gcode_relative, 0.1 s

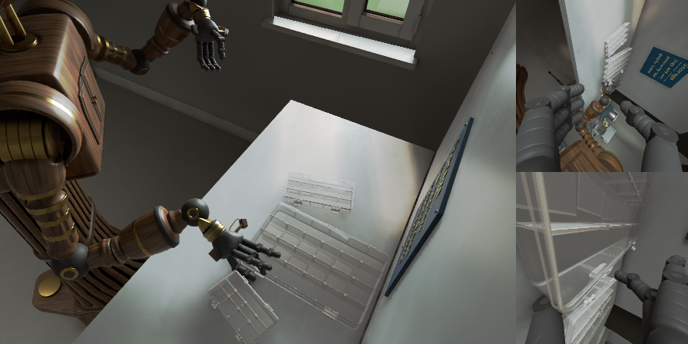R 512 -466 38, 57 -68 -47, 44 -23 87, 37, tips 0 -28 145, 23 96 135, 0 26 147, -23 96 135. L 532 193 290, 14 -82 -55, 46 -44 77, 54, tips 0 37 145, 23 -35 146, 0 -35 146, -23 -35 146. Camera 413 -896 945, 16 65 -75, 97 -23 0

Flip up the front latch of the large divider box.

T1 G91 G1 X1.5 Y1.9 Z0.1 A-1.7 B1.5 C2.1 S41.5
T1 M100 (thumb) 0.0 -2.3 0.0
T1 M100 (middle) 0.0 3.3 0.0
T2 G91 G1 X0.0 Y0.0 Z0.0 A0.0 B0.0 C0.0 S54.1
